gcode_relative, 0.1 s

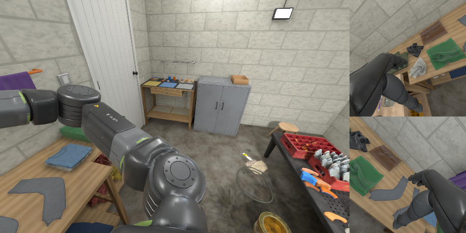R 537 -124 1213, 0 0 -100, 100 0 0, 96, tips 15 -12 123, 21 106 124, 4 106 125, -13 107 122, -28 104 102. L 441 237 1250, 0 0 -100, -100 0 0, 96, tips 15 12 123, 21 -106 124, 4 -106 125, -13 -107 122, -28 -104 102. Base. Head -86 31. Camera 2 -90 1484, 6 -85 -52, -100 -7 1

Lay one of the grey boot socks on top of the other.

M100 (base) 5.9 -6.7 -2.0
